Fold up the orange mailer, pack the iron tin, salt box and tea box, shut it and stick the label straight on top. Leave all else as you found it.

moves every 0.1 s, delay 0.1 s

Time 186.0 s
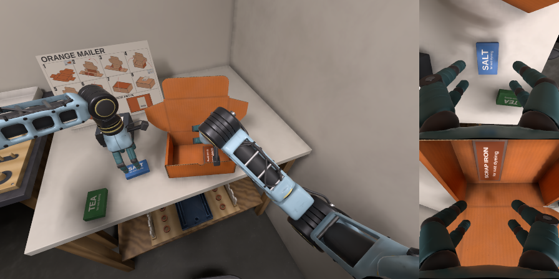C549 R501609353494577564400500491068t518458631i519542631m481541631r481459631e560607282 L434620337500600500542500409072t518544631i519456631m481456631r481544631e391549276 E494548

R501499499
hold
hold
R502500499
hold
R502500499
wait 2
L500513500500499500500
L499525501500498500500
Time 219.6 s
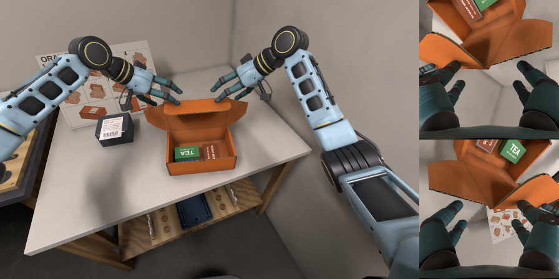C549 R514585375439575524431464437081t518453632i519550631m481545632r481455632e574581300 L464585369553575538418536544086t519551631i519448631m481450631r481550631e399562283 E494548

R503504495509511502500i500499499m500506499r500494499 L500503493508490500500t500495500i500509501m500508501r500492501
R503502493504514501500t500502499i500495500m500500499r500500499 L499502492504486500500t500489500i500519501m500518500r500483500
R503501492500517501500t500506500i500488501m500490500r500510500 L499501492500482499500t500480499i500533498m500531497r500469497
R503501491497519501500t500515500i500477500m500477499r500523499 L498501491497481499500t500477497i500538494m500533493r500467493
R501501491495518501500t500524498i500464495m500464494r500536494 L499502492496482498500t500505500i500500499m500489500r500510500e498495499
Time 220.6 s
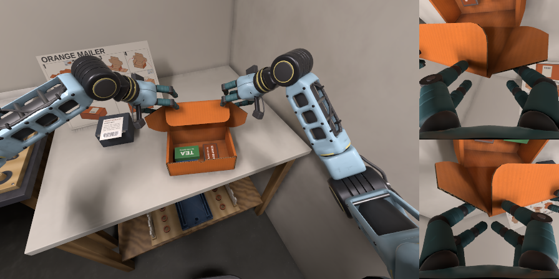C549 R516586370449571549414464464036t518473630i519526629m481510625r481490625e580592292 L464587364537572559408536514066t518543631i519460631m481461631r481539631e393563277 E494548

R497502496495510504500t501490501i500510502m500525505r500475505 L503501495496490495500t501500500
R497503496495509504500t501495501i500507503m500517504r500483504 L503501496497491494500t501494500i500509500m500509499r500491499
R496503497496509505500t501495500i500510502m500511501r500489501 L504501496497492493500t500484499i500522497m500522496r500478496
R496503497496508505500t501501500i500504501m500502500r500498500 L504501497497492493500t500473495i500537489m500536488r500464488
R496503497496507506500t500503500i500496500m500494499r500506499 L504501498497493493500t500471493i500540485m500534486r500465486
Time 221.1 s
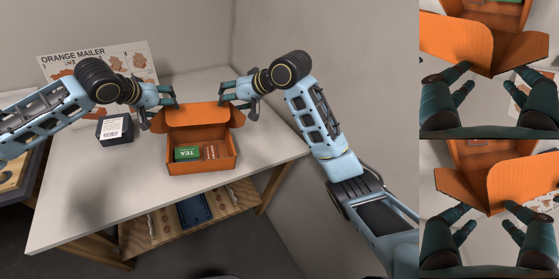C549 R515586369452571551413457478050t518466631i519532631m481531631r481469631e578593292 L465587363534572561410543501058t518540631i519465631m481471630r481529630e393564277 E494548

R496502497496506507500t500511499i500484498m500484497r500517497 L503503499498494492500t501474493i500538485m500524489r500475489
R496502498496504509500t500521495i500470491m500471491r500529491 L502504500498495492500t500478494i500530489m500512496r500488496
R496502499497503510500t500529491i500461483m500464483r500536483 L502505501499496491500t500486497i500517495m500509499r500492499
R496503499497502511500t500523492i500468485m500475487r500525487 L503505501500497490500t500495500i500503502m500502501r500498501
R497503500498502511500t500512496i500482492m500490495r500510495 L505505500501498489500t501502502i500489506m500491504r500509504
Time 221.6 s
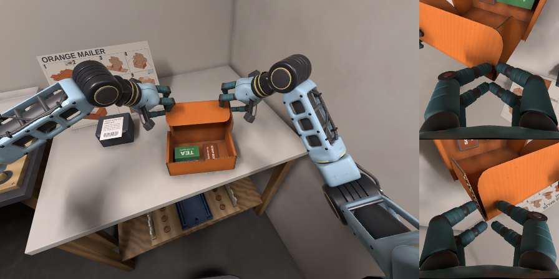C549 R514587368449569551416447486018t518479628i519514627m481506624r481494624e578596291 L466586362538569562415553493003t518516627i519496622m481494625r481506625e392565276 E494548

R496504501499501511500t501504499i500497500m500496499r500503499 L507506501501499489500t501507503i500481508m500483505r500517505
R496504501500501510500t501498502i500512507m500509504r500491504 L507505502502499490500t501507503i500478509m500483505r500517505
R496504500t501494504i500521510m500517507r500482507 L504503502t500505502i500480506r500513503
R496504499t500493503i500523510m500517506r500482506 L501501500t500503501i500491502r500509501
R497504495503499500500t500494503i500521507r500484505 L501502495503501500500t500501500i500498500
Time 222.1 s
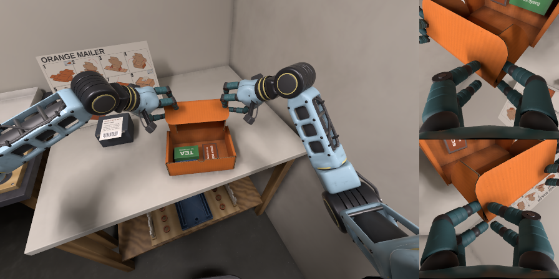C549 R513587368441562551424437489014t519480629i519510625m481513627r481488627e577599287 L467587362545563564423563493032t519525631i519477631m481478631r481523631e390568273 E494548

R499505490506498498500i500515504r500492502 L502503490505502503500r500504501
R501507483510497498500t500498501r500498501 L504506483509502505500i500502500m500499500r500499500
R501508479513497498500m500502500r500501500 L503508479512503505500m500499500r500498500
R502510476515497499500e513520468 L504511476515503505500t500498500
R502512476516496499500t500501499i500498499r500500499e513520464 L504513476516504505500i500503500m500499500
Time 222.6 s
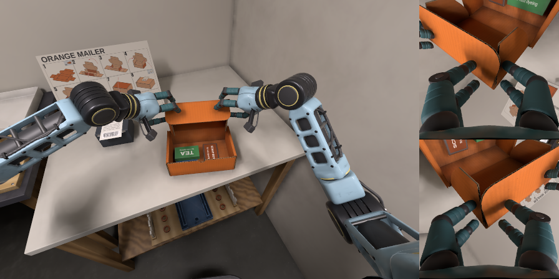C549 R513589363440558555423439482043t518473632i519532633m481524631r481474632e580602282 L468589358545559568421561499038t519528632i519473632m481476631r481527632e388569270 E494548

R502514476517496499500i500496499 L504515476516504505500t500498499i500504499
R502515477517496498500i500495499m500501500r500499500 L504516477515504506500t500498499i500504499m500499500
R503516478517496498500i500495498 L504517478515503506500
R503517479516497498500 L503518479515503506500i500504499m500499500
R503519480516497498500t500502499i500495498 L503520480516503506500
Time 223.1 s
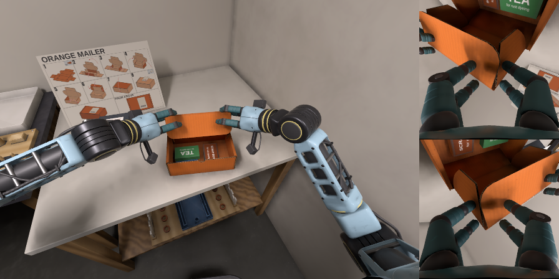C549 R514594355439546564423447465042t518472631i519530632m481526631r481474631e586609267 L469594350545546577417554516038t519527631i519472631m481475631r481526631e384574261 E494548

R502520481516497498500m500501500 L503521481516503506500m500499500r500500499
R502521482517497498500i500496499 L503522483516502506500i500504499
R502522484517498498500t501503500i500496500 L503522484515502506500
R501520486515498498500t500502500i500498500m500499500r500502500 L502521487514501506500i500504499
R501517489511499498500i500497500m500497500r500504500 L502517490511501505500t500504500i500498499m500493500r500507500e502513488
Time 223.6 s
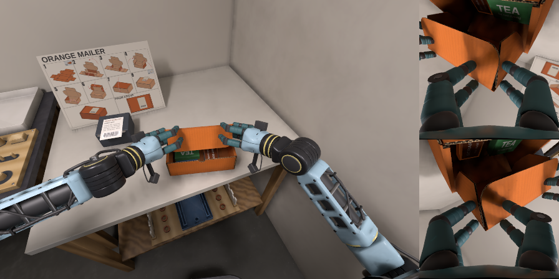C549 R515601348437533571423458451039t519472631i519528630m481527631r481474631e592612252 L470601343544533583414542529038t519527631i519473631m481474631r481527631e383581254 E494548

R502509494504498497500t500501500i500499500m500499500r500501500 L500509494503502505500t500507500i500495500m500492500r500509501
R503500498496497495500t500499500i500501500m500501500r500498500 L498500498495503504500t500507500i500494500r500509501
R504492501488496493500t500496500i500504500m500504500r500495500e508491526 L496492500487504505500t500505500i500494500r500504500
R506486503483495491500t500495500i500505500m500506500r500493500e508487538 L494486501481505505500i500495500r500501500
R508480503480495490500t500495500i500505500m500507500r500492500e507483546 L491481501478505505500r500499500
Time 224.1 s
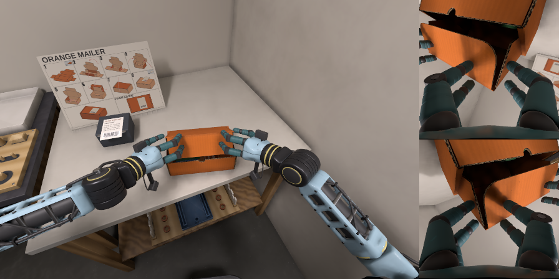C549 R516605345436533570423464447045t518470631i519531631m481528631r481473631e595610249 L470604340545533583413536533051t518535631i519468631m481466631r481535631e382580252 E494548

R510475504479495492500t500497500i500504500m500505500r500495500e505480549 L489475501478505503500t500499500i500498500
R513468505481498496500t500499500 L487468502481502499500
R514464507484502500500 L485463503485499495500
R514464507488504503500 L486464504489497494500t500499500i500501501
R512469506491504504500i500499500 L487469503492496494500i500502501
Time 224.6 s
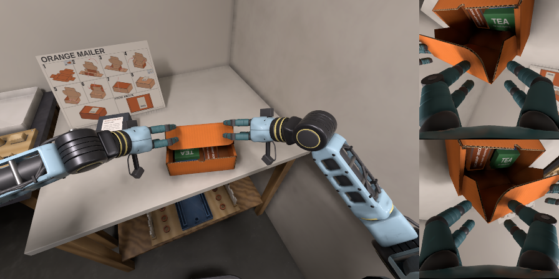C549 R520595347437554556422457454055t518466631i519537631m481534631r481466631e597603265 L465595340547555569413542526055t518535631i519464631m481466631r481535631e379566256 E494548

R508479504i500498500 L492480502
L496489501
Ri500498500 Li500501500
hold
hold
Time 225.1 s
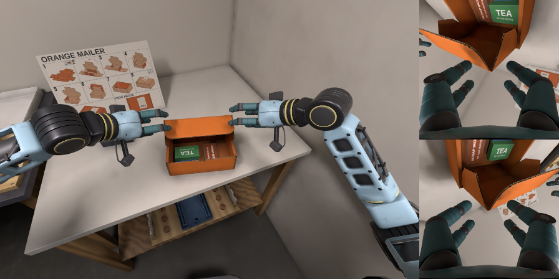C549 R523587349437557553422451460053t518466631i519535631m481534631r481466631e597600271 L462587342548557567415549520052t518534631i519466631m481466631r481535631e378562255 E494548

hold
R512500503t500503500i500496500m500496500r500504499 L503495500497495499500
R524501509500501500500t500512498i500482497m500482497r500518496 L506490501494489497500
R530510522496502499500t500503499i500495499m500495499r500505499 L510483503490481496500
R528520533492504497500t500514497i500481495m500481495r500519495 L514479504486476495500
R516531543487507496500t500497501i500505501m500506501r500494501 L516477505484472495500
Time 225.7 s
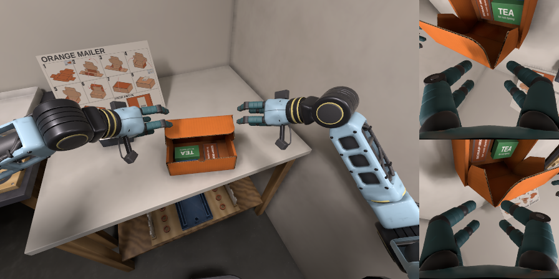C549 R528588351438557553422451461035t518473630i519524630m481524630r481477630e599599270 L463585342543560568415551509052t518534631i519466631m481466631r481535631e380562259 E494548

R505539548484508495500t500496501i500507502 L517478505483471495500t500501500i500499500m500499500r500501500e533488548
R497543550482509494500 L519480505483470495500e537486548
R493545550482510494500m500505501r500495501 L521483505483470494500e541485546
R490546549482510493500 L524487505483470494500e545486543
R487546546482509493500e452483541 L526491506483470493500e548487539
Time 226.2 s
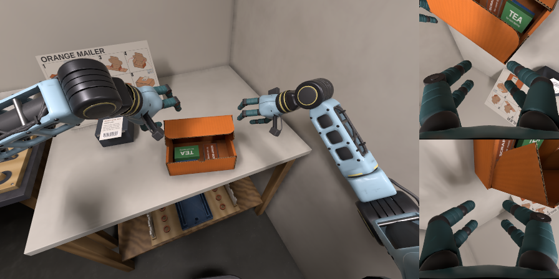C549 R531603370446571545416449479042t518471631i519529631m481529631r481472630e591596282 L470577344522573565424554465053t518535631i519465631m481465631r481535631e392558276 E494548

R479545536481507494500 L528495506483470493500
R472543524482504495500 L529499507483470493500
R469538511483502496500 L530500507483470493500
R471531501485501496500 L530501507484471493500
R479522494489501497500 L531501506484471493500
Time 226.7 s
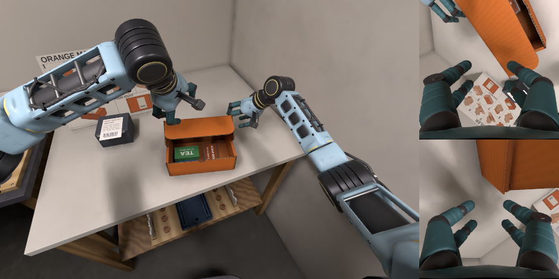C549 R524622383454584529412452499043t518471631i519529631m481529631r481471631e573589296 L480576347505586551452547426053t518535631i519465631m481465631r481535631e411554290 E494548

R487513491493501498500 L530502506484471493500
R493506492 L530502507483470492500
R497502494 L530503507483471492500
L527507507482474493500
L522511506482478494500
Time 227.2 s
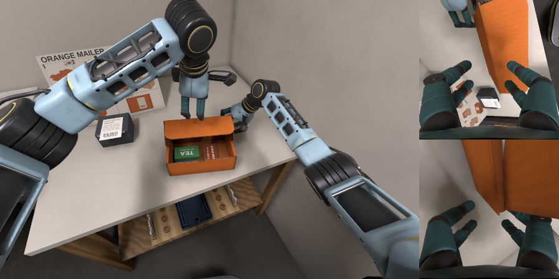C549 R518628381456588520411454505043t518471631i519529631m481529631r481471631e567588298 L492577350497596529491529405053t518535631i519465631m481465631r481535631e432551296 E494548

L513516504482486496500
L506518501485492497500
L502517499490497498500
L500514497
L500513496
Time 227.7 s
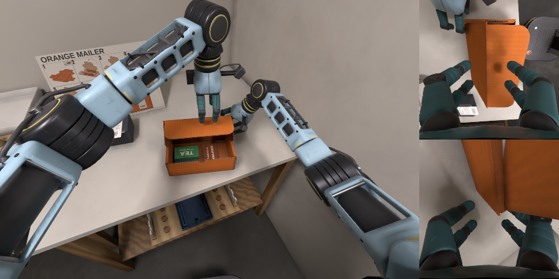C549 R518628381456588520411454505043t518471631i519530631m481529631r481471631e567588298 L498583351499600506512506401053t518535631i519465631m481465631r481535631e446551296 E494548

L499514494
L499515492
L500515490
L500515489499500499500
L500515489
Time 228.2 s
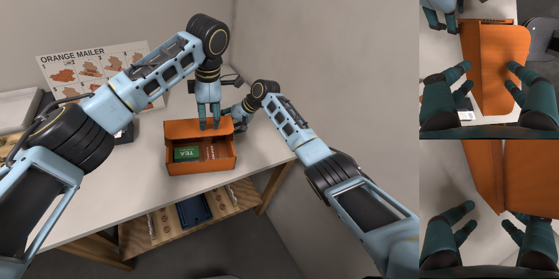C549 R518628381456588520411454505043t518471631i519530631m481529631r481471631e567588298 L498589350499600504512505401053t518535631i519465631m481465631r481535631e445555296 E494548

L500515489498500499500
L500515489498500500500e496508500
L500515489498500500500e495506500
L500515488498500500500e494508499
L501514488498500499500
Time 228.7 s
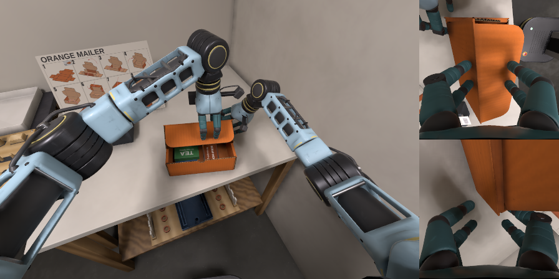C549 R518628381456588520411454505043t518471631i519530631m481529631r481471631e567588298 L498595346500600502512502401054t518535631i519465631m481465631r481535631e442559296 E494548

L500514489
L500513492503500500500
L500512495508500501500
L500511498513500502500
L499510501515500502500
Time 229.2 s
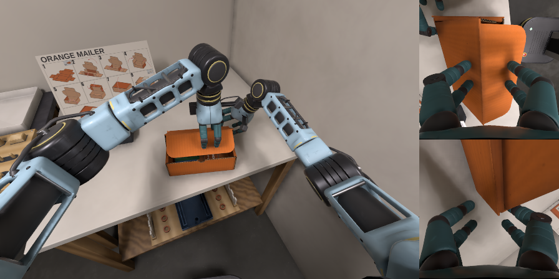C549 R518628381456588520411454505043t518471631i519530631m481529631r481471631e567588298 L499600342500600504512504401054t518535631i519465631m481465631r481536631e439563296 E494548

L499510503516500502500r500499500
Ri500499500 L498510506516500502500i500501499m500501500
L498511508512500501500
L498512510
L498512510i500499500r500499500
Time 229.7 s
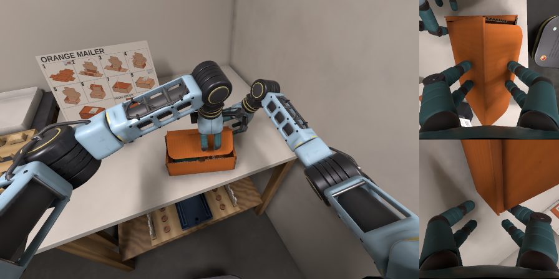C549 R518628381456588520411454505042t518471631i519529631m481529631r481471631e567588298 L499604345497597524512524404053t518535631i519465631m481465631r481536631e434565295 E494548

L498511509t500499500
L498511505
L499511500503500500500r500498500
Ri500500499 L500512496507500501500
L500513494511500501500m500499500
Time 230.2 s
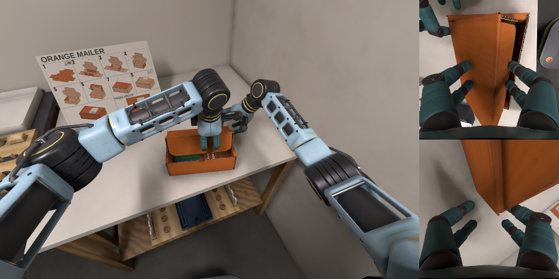C549 R518628381456588520411454505042t518471631i519529631m481529631r481471631e567588298 L498608348497596526512527404054t518536631i519465631m481465631r481536631e434567295 E494548

L500515494513500501500
Ri500501500 L500514493513500501500t500501500i500498501m500498500r500500499
L500512492m500498500
Ri500501501 L500509491503500501500
L500505492494500500500r500500501
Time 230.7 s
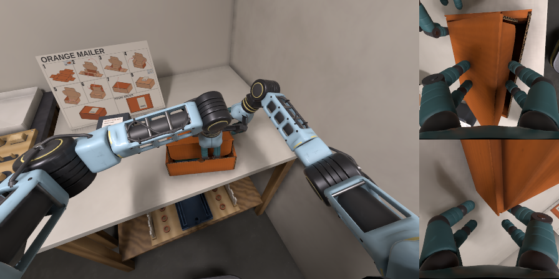C549 R518628381456588520411455505042t518471631i519529630m481529631r481471631e567588298 L499613346495591541511541409058t518537631i519463631m481463631r481536631e431571294 E494548

L500500493485500499500r500500501e507496502
L500497495479500498500e512494503
L500497496476500497500t500495500i500507500m500508500r500492500e514493503
L500498495476500496500t500494499i500510499m500510499r500490499
R500497499 L500501495476500496500t500495499i500510499m500511499r500491499
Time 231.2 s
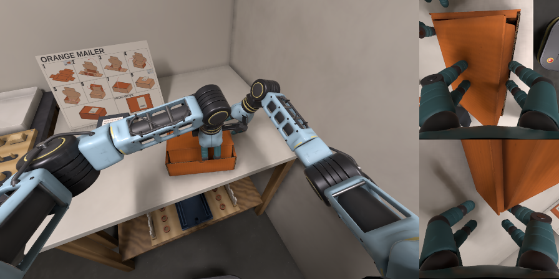C549 R518628381456588520411454505043t518471631i519530631m481529631r481471631e567588298 L499614343496597525512525404060t518536631i519460632m481460631r481536631e433570294 E494548

R504486501503500500500 L500506494481500497500t500503500i500502500m500501500r500504500
R509474503504502500500t500505500i500494500m500494500r500505500 L500511494487500498500t500505501r500507500
R514464501503509499500t500511500i500488500m500488500r500511500 L500514494i500499500r500507500
R517461497500519498500t500512500i500488500m500488500r500511500 L500514495r500503500
R515468492494528497500t500512500i500487500m500488500r500511500 L500510496
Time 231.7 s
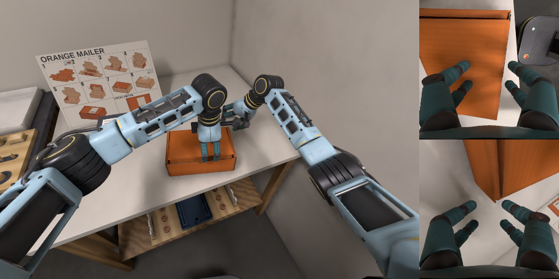C549 R520622382457587524411455505033t518476631i519525631m481525631r481475631e569587298 L499616341500600502512501401058t518537631i519462631m481463631r481537631e438570294 E494548

R512478488490534496500t500503499i500494498m500495499r500505499 L500503498499501500500
R508487486487536496500t500511496i500481493m500482493r500518494 L499488499
R507491485486538496500t500502500i500495499m500496499r500504499 L497474499501500500500t500494500i500506500m500506500r500494500
R506492484485538496500t500510496i500484493m500484493r500515493 L487467497508500501500t500488500i500512500m500512500r500488500
R506492484485538495500t500498502i500506503m500505503r500496503 L477467495516500502500t500488500i500512500m500512500r500488500
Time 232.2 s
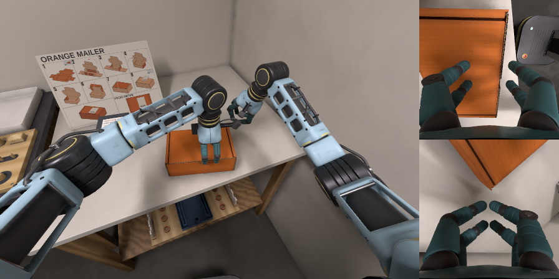C549 R526613378473592528420462547001t518490629i519507628m481507628r481492628e571587297 L499616341500600500512500401056t518536631i519464631m481464631r481537631e438570294 E494548

R506492484485538495500t500504499i500494498m500494498r500507498 L468475493522500503500t500499500i500502500m500502500r500498500
R506492484485538495500t500495502i500507503m500506503r500494503 L464481493525500503500t500492498i500513497m500513497r500487497
R506493484485538495500t500497501r500495502 L463487493525500503500t500496500i500505500m500505500r500495500e451498488
R506493485485537496500t500497502i500507503 L463489493525500503500t500490498i500514497m500514497r500486497
R506494486487533496500m500503501 L467491494522500503500t500500501i500499501m500499501r500501501
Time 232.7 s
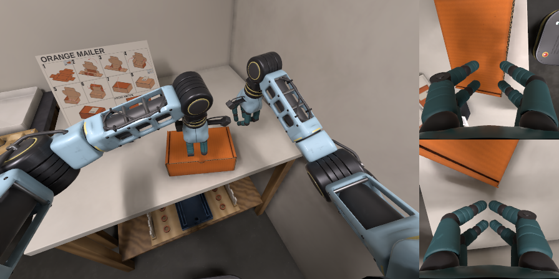C549 R529610372491598518455480587004t518488630i519509630m481509630r481490630e567585299 L488606340497596528511528405028t518523631i519478630m481478630r481522630e422568292 E494548

R505495488489527496500 L473492494518500503500
R504496492493518497500 L483495496512500502500t500503501
hold
hold
hold
